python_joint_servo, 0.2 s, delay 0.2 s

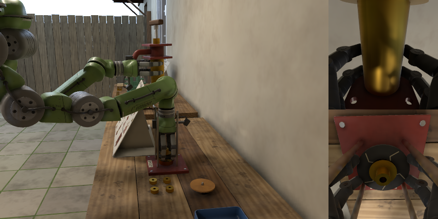R joints -19 26 41 36 134 128 -110, 603 -23 54, 0 0 -100, -14 -99 0, 66, tips 19 -41 146, 18 41 147, -18 41 147, -18 -41 146. L joints -15 -38 74 91 -21 -49 -51, 614 152 366, 99 12 0, -12 99 0, 50, tips 19 32 146, 18 -34 146, -18 -34 146, -18 32 145. Torso joints 697. Base. Camera 323 -951 482, 27 93 -25, 96 -28 0
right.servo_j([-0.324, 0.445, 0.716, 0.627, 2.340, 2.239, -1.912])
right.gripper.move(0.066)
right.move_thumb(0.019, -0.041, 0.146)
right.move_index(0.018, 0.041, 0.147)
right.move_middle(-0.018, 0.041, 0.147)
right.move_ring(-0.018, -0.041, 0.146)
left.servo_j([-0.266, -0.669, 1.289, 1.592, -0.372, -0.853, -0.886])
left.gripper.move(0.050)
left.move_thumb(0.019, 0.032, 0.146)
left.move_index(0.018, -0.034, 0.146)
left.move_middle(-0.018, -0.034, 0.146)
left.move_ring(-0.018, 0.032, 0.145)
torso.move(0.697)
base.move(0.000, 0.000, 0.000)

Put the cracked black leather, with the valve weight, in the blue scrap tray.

right.servo_j([-0.324, 0.445, 0.886, 0.561, 2.212, 2.426, -2.040])
right.gripper.move(0.051)
right.move_thumb(0.019, -0.034, 0.146)
right.move_index(0.018, 0.031, 0.146)
right.move_middle(-0.018, 0.030, 0.146)
right.move_ring(-0.018, -0.030, 0.145)
left.servo_j([-0.269, -0.674, 1.299, 1.597, -0.365, -0.866, -0.888])
left.gripper.move(0.035)
left.move_thumb(0.018, -0.007, 0.128)
left.move_index(0.018, 0.020, 0.118)
left.move_middle(-0.018, 0.020, 0.118)
left.move_ring(-0.018, -0.021, 0.117)
torso.move(0.698)
